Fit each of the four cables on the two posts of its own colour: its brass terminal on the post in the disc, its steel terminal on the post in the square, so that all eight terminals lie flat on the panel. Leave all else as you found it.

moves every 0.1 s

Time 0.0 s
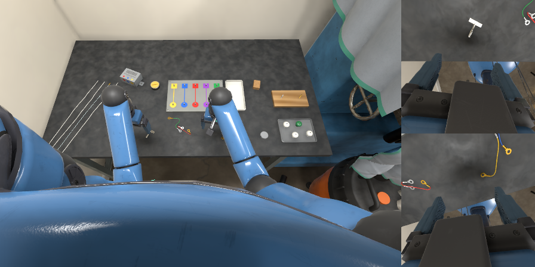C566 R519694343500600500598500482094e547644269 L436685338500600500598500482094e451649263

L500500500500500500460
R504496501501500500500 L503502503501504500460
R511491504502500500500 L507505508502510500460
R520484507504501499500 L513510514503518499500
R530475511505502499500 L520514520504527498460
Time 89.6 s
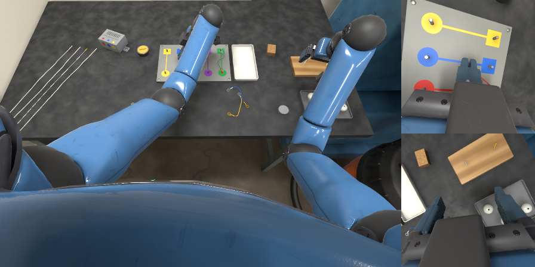C566 R601625373516586549595500469094e574632291 L482653405450586515500483598003e479616323

L505499494500521500500
L506500493501522500500
L507500493502521499500
L506500494502522498500
L506500493502523497500
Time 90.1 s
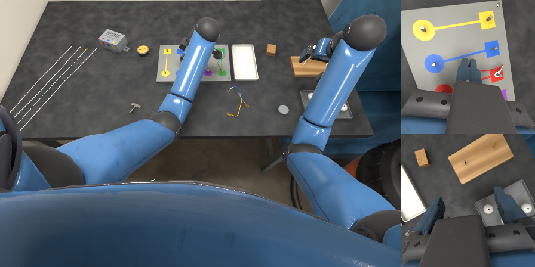C566 R601625373516586549595500469094e574632291 L485653402462585535539480590003e475629311

L506501493503522496500
L506500494503521496500
L506498494502520495500
L506497494502520495500
L505496494501519495500
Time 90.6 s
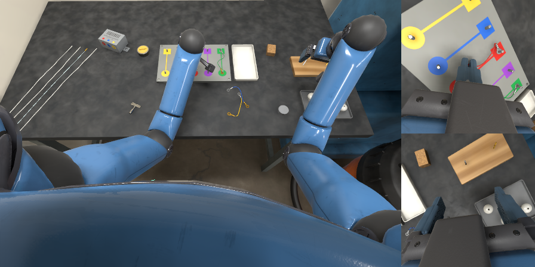C566 R601625373516586549595500469094e574632291 L489652398489585551572471563003e468637301

L505495495501517496500
L504495496501514497500
L503495496500511498500
L502496497499506498500
hold
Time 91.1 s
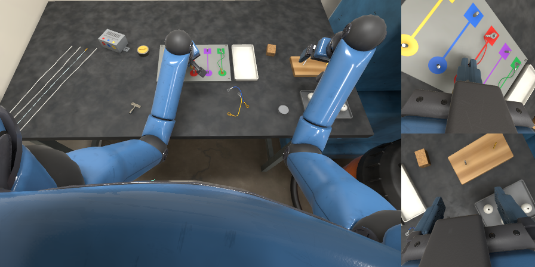C566 R601625373516586549595500469094e574632291 L491650396507585552583466544003e465639299

L500500500500500500500
hold
hold
L502500497504503497500
L504500495509506494500
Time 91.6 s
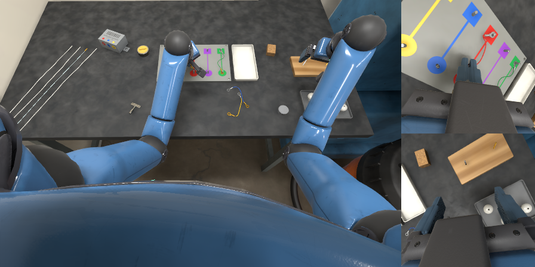C566 R601626373516586549595500469094e574632291 L491650396509584554584464542003e464640297

L504499494510506493500
L504499494509506493500
L503503496506504496500
L501506499
L500508500
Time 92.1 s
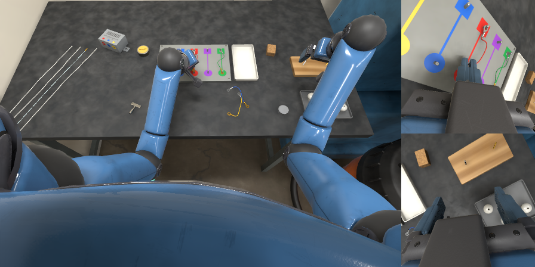C566 R601625373516586549595500469094e574632291 L493651394521574563583452529003e460644288

L499510500500500500500
R499500500 L499508500
hold
hold
hold
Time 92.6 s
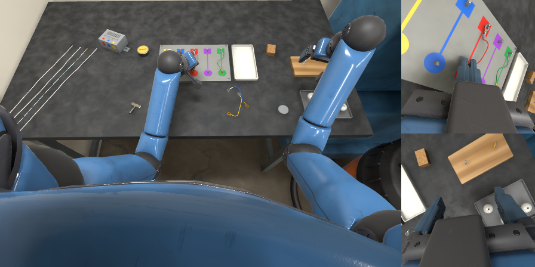C566 R601625373516586549595500469094e574632291 L493652394522573564582450528003e460645287

hold
hold
hold
hold
hold
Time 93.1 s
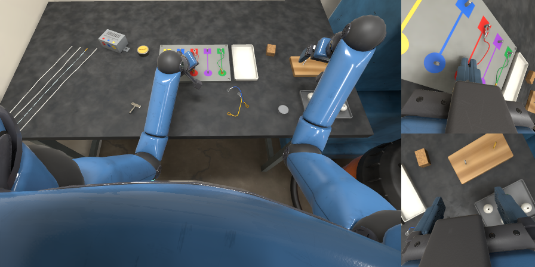C566 R601625373516586549595500469094e574632291 L493652394522573564582450528003e460644287

hold
hold
hold
hold
hold
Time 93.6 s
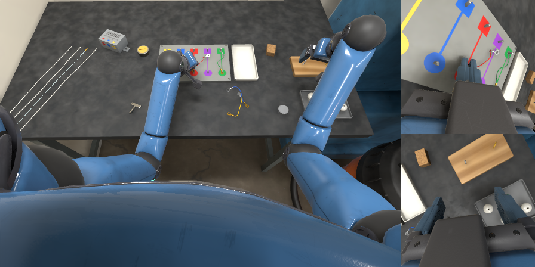C566 R601625373516586549595500469094e574632291 L493652394522573564582450528003e460644287

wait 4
L499503500499500501500
L499500499500500500513
hold
hold
hold
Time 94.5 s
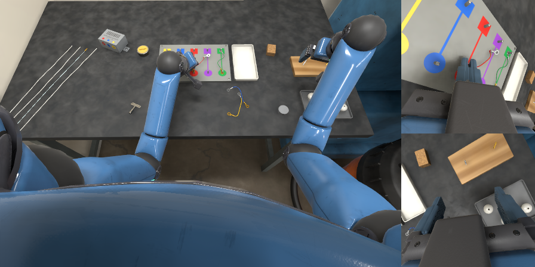C566 R601625373516586549595500469094e574632291 L493652393523573564582450528007e460645287

hold
L500499500
hold
hold
hold
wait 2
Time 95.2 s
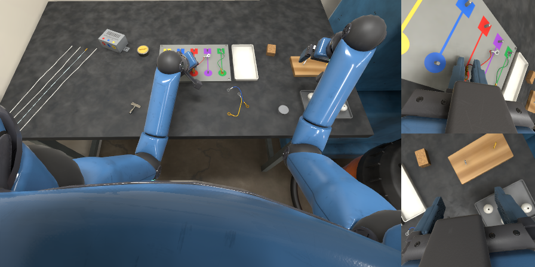C566 R601625373516586549595500469094e574632291 L493652393522573564582450528016e460645287

L499497497
L498494494
L498492493
L498492493
L498493494
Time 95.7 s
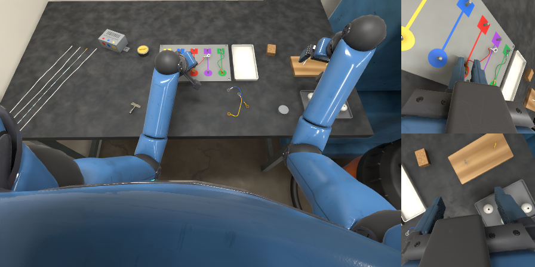C566 R601625373516586549595500469094e574632291 L493649391522573564582450528016e460645286

L498494495
L499496497
hold
hold
L501500501496501503497
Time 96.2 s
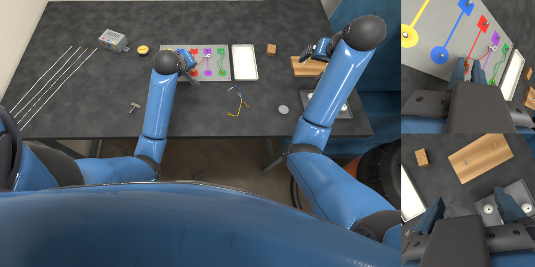C566 R601625373516586549595500469094e574632291 L492648389522573564582450528016e459645285

L502502501490503507500
L504504502484506512500
L506504502480508517500
L506502502481509519500
L504501501483508518500
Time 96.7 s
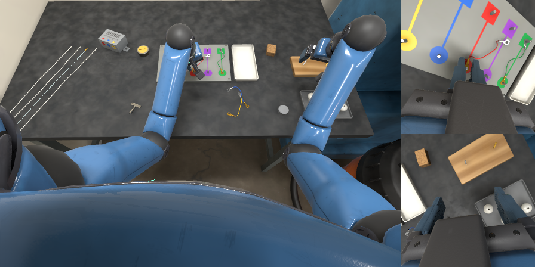C566 R601625373516586549595500469094e574632291 L494649390507592538594481528013e467636303

L502500501488506514500
L501499501493505510500
hold
L500500499499501501500
hold
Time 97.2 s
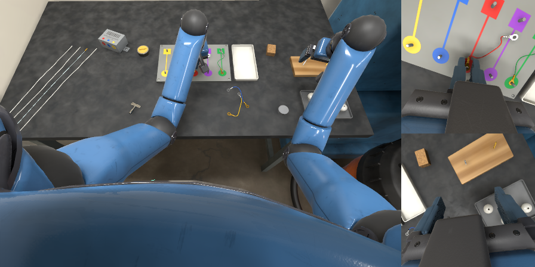C566 R601625373516586549595500469094e574632291 L495650390494596526598500522013e472631310

hold
L500504501500499500496
L500508501
L500509500
L500507500
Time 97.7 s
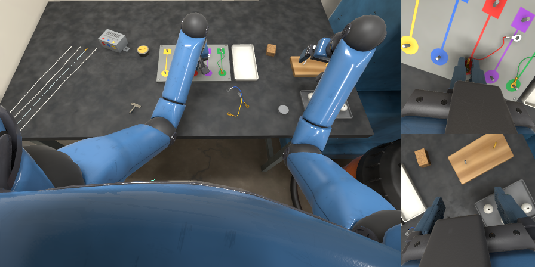C566 R601625373516586549595500469094e574632291 L495652391494597525597500523013e472631309

L500507500
L501509500
L501509500
hold
hold
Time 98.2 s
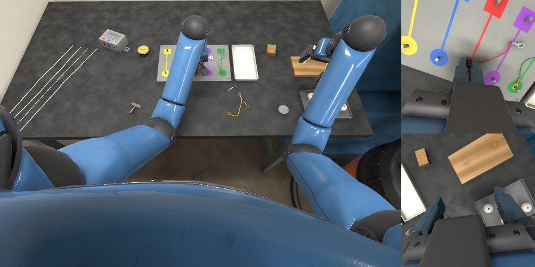C566 R601625373516586549595500469094e574632291 L495654391494596526597500523010e472632309

hold
hold
hold
L501504500499500500526
hold
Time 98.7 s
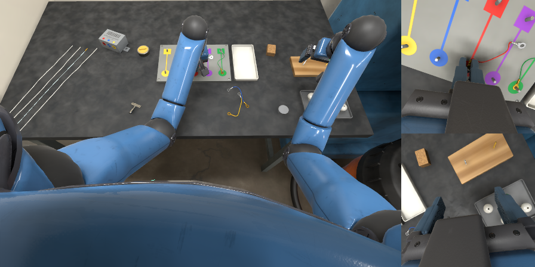C566 R601625373516586549595500469094e574632291 L495654391494597525597500523010e472632309

hold
hold
hold
hold
L500499500
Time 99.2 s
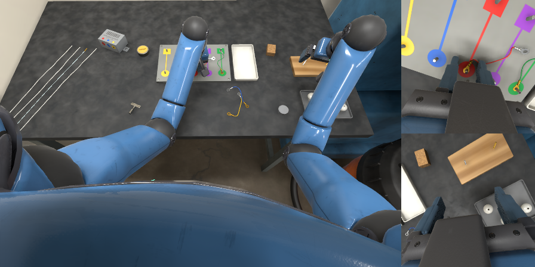C566 R601625373516586549595500469094e574632291 L495655391494597525597501523036e472632309

hold
hold
hold
L500491500500501500500
L501483500500504500500
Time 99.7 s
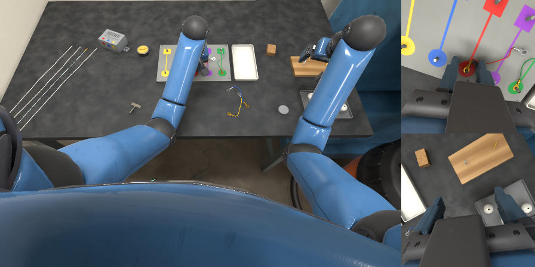C566 R601625373516586549595500469094e574632291 L495655391494597525597500522036e472631309

L506484504498515501500
L511490508495528502497
L512495510492534504500
L512498511490536507500
L511499510491537509500
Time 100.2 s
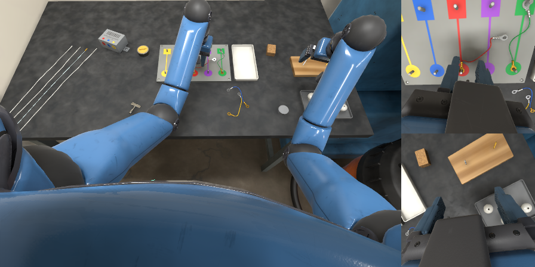C566 R601625373516586549595500469094e574632291 L500649395498599517597505478033e475623318

L511499510492537510500
L510499510493537511500
L510498511494537512497
L510498512496537513500
L510498512498537513500
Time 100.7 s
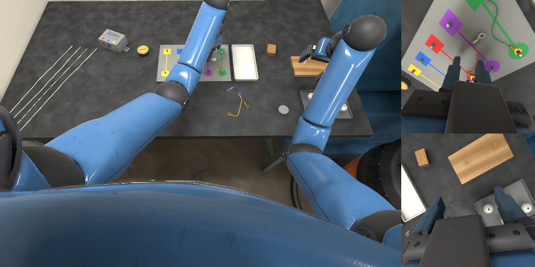C566 R601625373516586549595500469094e574632291 L506648401483598508549516414030e483610326

L509498512499535512500
L508498512500533511500
L506498509501525508500
L505499506501516505500
L502500503501507503500
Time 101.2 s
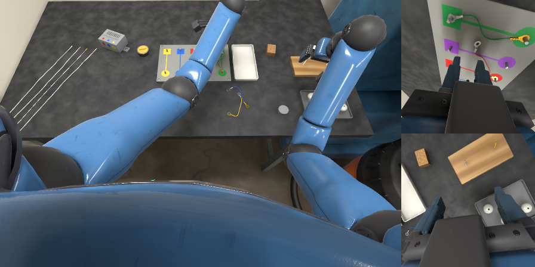C566 R601625373516586549595500469094e574632291 L510647407473594520496519402030e489607326

hold
hold
L502502499497501495493
L504505498493501491485
L504507498491501490500
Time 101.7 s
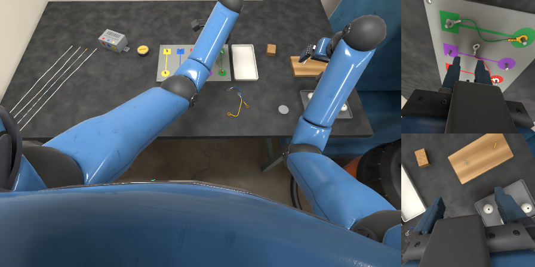C566 R601625373516586549595500469094e574632291 L511649407478596516495515401030e487606328

L505507497490502489480
L505506497490502489500
L504507497492502491500
L502506499496502495500
L501507499498501498500
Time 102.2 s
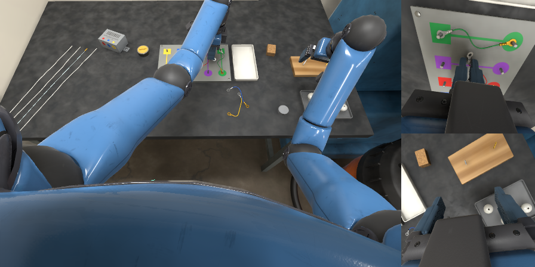C566 R601625373516586549595500469094e574632291 L513653406495600501492501400009e484601332

L501506500
L500505500
L500504500
L500504500
L500503500
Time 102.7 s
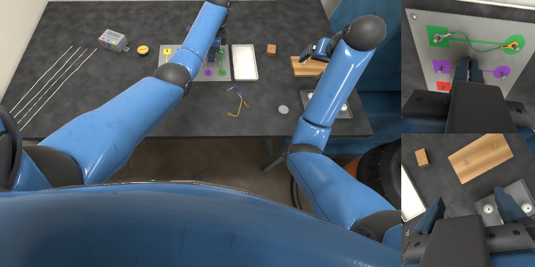C566 R601625373516586549595500469094e574632291 L514655406495600500492500400009e484601333

hold
hold
hold
hold
L500501500
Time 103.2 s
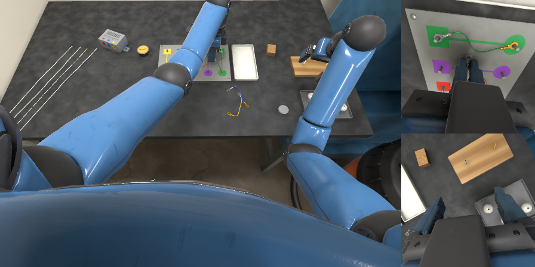C566 R601625373516586549595500469094e574632291 L514655406495600500492500400009e484601333

L500498500
L500494500500500500510
L500490500
L500488500500500500521
L500489500
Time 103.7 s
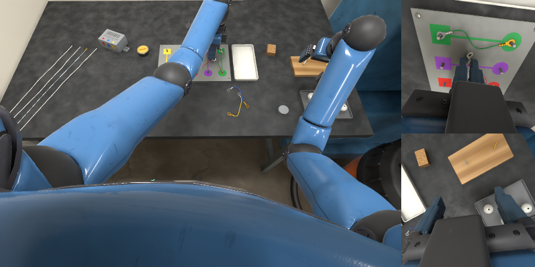C566 R601625373516586549595500469094e574632291 L514652405495600500492500400009e484600332

L500491500
L500494500
hold
hold
hold
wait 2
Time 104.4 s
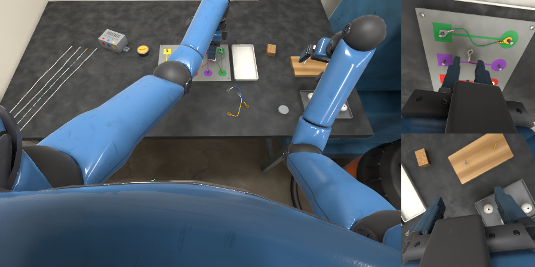C566 R601625373516586549595500469094e574632291 L514649406495600500492500400030e484600333

L499500499500493500500
L500500499500484499500
L500500500501475498500
L500499500501468497497
L500499499501464497500
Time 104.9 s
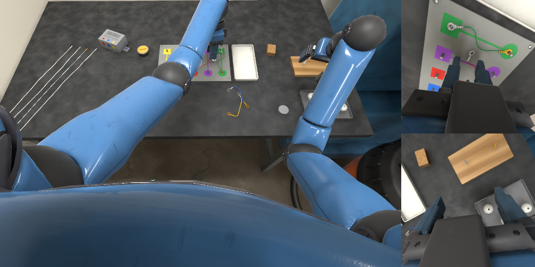C566 R601625373516586549595500469094e574632291 L514649405498600500529500404030e483601333

L500500500501462497500
L500500500501462497500
L500499500502462498500
L499499500503462498500
L499500500503462498500
